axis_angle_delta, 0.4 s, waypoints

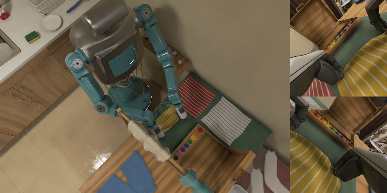R 584 -111 819, -2 0 -100, 100 -5 -2, 0, tips 16 41 122, 20 55 124, 4 57 124. L 590 81 818, -2 1 -100, -100 6 2, 0, tips 16 -42 122, 21 -56 124, 4 -57 124. Base. Camera 755 -288 2226, -30 19 -94, 66 75 -6

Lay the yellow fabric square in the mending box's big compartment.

right position: -0.2 0.0 0.0; gripper: 0.0; thumb: 0.0 1.1 -0.3; index: 0.0 -0.8 -0.3; middle: 0.0 -0.4 -0.1
left position: 0.0 0.0 0.0; gripper: 0.0; thumb: 0.1 -0.9 -0.3; index: 0.0 0.7 -0.2; middle: 0.0 0.3 -0.1
